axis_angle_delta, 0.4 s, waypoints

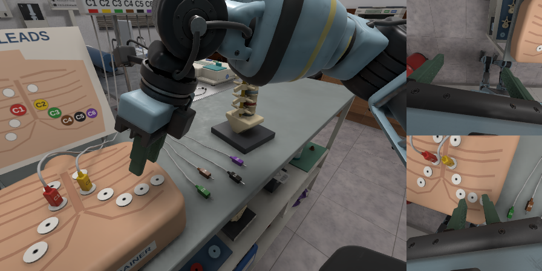R 476 -92 137, 19 32 -93, 61 -78 -15, 30. L 410 336 287, 0 0 -100, 0 -100 0, 110. Base. Head -32 33. Camera 230 -48 337, 70 -45 -55, -54 -84 0

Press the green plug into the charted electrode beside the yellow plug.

right position: -1.4 -5.9 -1.1; rotation: -0.41 0.83 -0.39 31.6
left position: 0.0 0.0 0.0
base: 0.0 0.0 0.0
